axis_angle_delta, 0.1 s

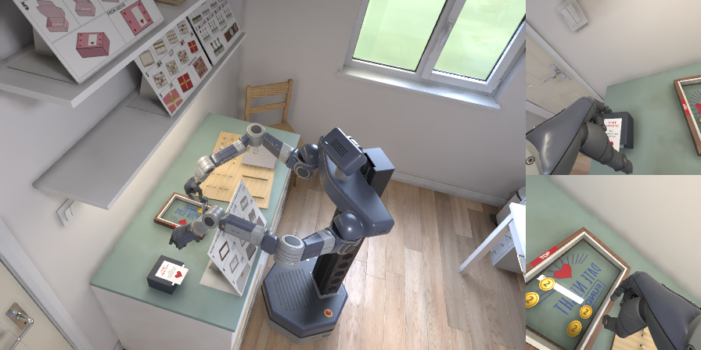R 608 -299 72, -23 15 -96, 82 -50 -28, 17, tips 15 24 125, 15 69 125, 7 43 75, -10 40 66, -21 39 60. L 692 42 202, 1 -14 -99, -100 8 -2, 64, tips 15 7 125, 15 -101 125, 6 -44 74, -9 -40 66, -21 -40 60. Base. Camera 694 877 1422, -24 -67 -70, -96 25 9

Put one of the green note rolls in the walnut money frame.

right position: -2.3 -4.2 0.2; rotation: -0.50 -0.75 0.44 2.3; gripper: 2.2; thumb: 0.1 -0.4 0.0; index: 0.0 0.3 0.0; middle: 0.0 0.0 0.0; ring: 0.0 0.0 0.0; little: -0.1 0.0 0.0
left position: 0.0 0.0 0.0; rotation: 0.88 -0.42 0.22 0.1; gripper: 6.4; thumb: 0.1 0.0 0.0; index: 0.0 0.0 0.0; middle: 0.0 0.0 0.0; little: 0.0 0.0 0.0
base: 0.0 0.0 0.0
